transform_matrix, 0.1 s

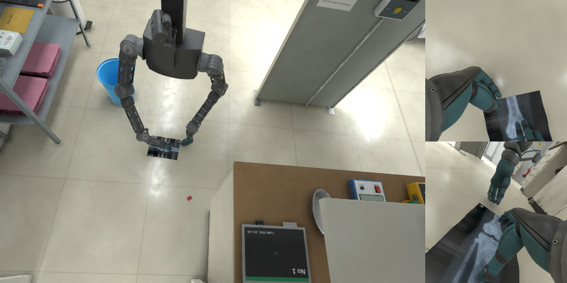R 342 -7 19, -1 17 -99, -5 98 17, 96, tips 18 -22 118, 21 114 119, 4 115 120, -12 115 117. L 293 142 46, 38 -65 -66, 20 -63 75, 3, tips 15 -38 124, 21 -56 125, 4 -55 125, -13 -56 122. Base. Camera 1106 244 1910, -43 6 -90, -16 98 15
right matrix: -0.999 -0.046 -0.011 0.342 -0.047 0.985 0.167 -0.007 0.004 0.168 -0.986 0.019; gripper: 0.096; thumb: 0.018 -0.022 0.118; index: 0.021 0.114 0.119; middle: 0.004 0.115 0.120; ring: -0.012 0.115 0.117
left matrix: 0.903 0.204 0.379 0.293 0.417 -0.633 -0.652 0.142 0.107 0.747 -0.656 0.046; gripper: 0.003; thumb: 0.015 -0.038 0.124; index: 0.021 -0.056 0.125; middle: 0.004 -0.055 0.125; ring: -0.013 -0.056 0.122
base: 0.000 0.000 0.000

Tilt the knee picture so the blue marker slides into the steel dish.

right matrix: -0.999 -0.041 -0.011 0.342 -0.042 0.980 0.195 -0.008 0.003 0.196 -0.981 0.019; thumb: 0.018 -0.021 0.118; index: 0.021 0.115 0.119
left matrix: 0.915 0.240 0.324 0.314 0.400 -0.645 -0.651 0.142 0.053 0.725 -0.686 0.036; thumb: 0.015 -0.038 0.125; index: 0.021 -0.056 0.126; middle: 0.004 -0.056 0.125
